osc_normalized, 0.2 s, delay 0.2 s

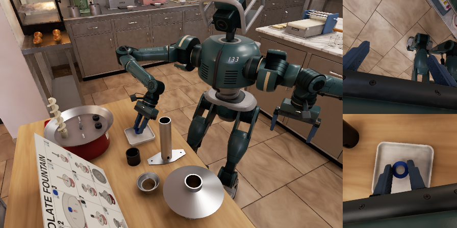R 467 -219 42, 55 -13 -82, -23 -97 0, 29. L 279 359 151, 0 0 -100, 0 -100 0, 110. Base. Camera 1003 349 668, -66 -47 -58, -56 83 -2

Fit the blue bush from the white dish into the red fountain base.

[0.089, -0.077, 0.262, 0.000, 0.000, 0.000, 0.52, 0.000, 0.000, 0.000, 0.000, 0.000, 0.000, -1.00, 0.000, 0.000, 0.000]
